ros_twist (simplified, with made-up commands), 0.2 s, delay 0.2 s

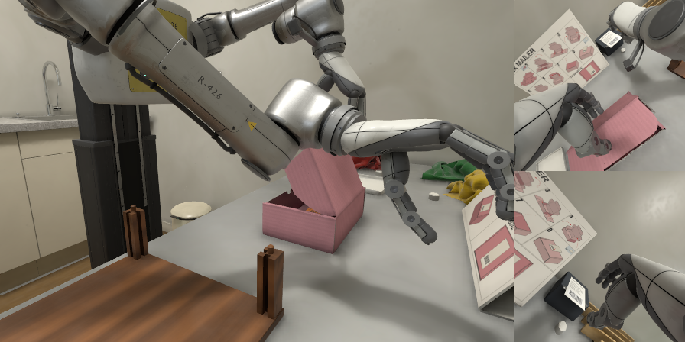R 835 -243 914, 56 -23 -80, 82 0 58, 57, tips 13 14 134, 25 88 135, 7 87 135, -12 88 132. L 605 -8 977, -34 3 -94, -93 9 35, 51, tips 13 -17 134, 25 -85 135, 6 -85 135, -11 -85 131. Base. Camera 798 -604 1037, -50 83 -24, 86 51 1

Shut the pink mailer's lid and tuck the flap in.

right_twist: {linear: {x: 0.000, y: 0.000, z: 0.000}, angular: {x: 0.00, y: 0.00, z: 0.00}}
right_gripper: {position: 0.057}
right_thumb: {thumb_x: 0.000, thumb_y: 0.000, thumb_z: 0.000}
right_index: {index_x: 0.000, index_y: 0.000, index_z: 0.000}
right_middle: {middle_x: 0.000, middle_y: 0.000, middle_z: 0.000}
right_ring: {ring_x: 0.000, ring_y: 0.000, ring_z: 0.000}
left_twist: {linear: {x: 0.006, y: 0.002, z: -0.105}, angular: {x: 0.00, y: -0.04, z: 0.00}}
left_gripper: {position: 0.052}
left_thumb: {thumb_x: 0.000, thumb_y: 0.000, thumb_z: 0.000}
left_index: {index_x: 0.000, index_y: 0.000, index_z: 0.000}
left_middle: {middle_x: 0.000, middle_y: 0.000, middle_z: 0.000}
left_ring: {ring_x: 0.000, ring_y: 0.000, ring_z: 0.000}
cmd_vel: {linear: {x: 0.000, y: 0.000}, angular: {z: 0.00}}
